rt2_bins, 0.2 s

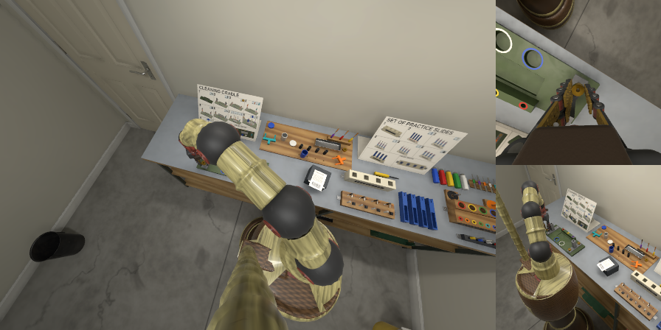R 340 605 79, 0 -1 -100, -58 81 -1, 25. Base. Camera 32 221 1015, 37 11 -92, 31 -95 1

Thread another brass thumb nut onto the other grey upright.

0 127 128 124 128 128 128 222 128 128 128
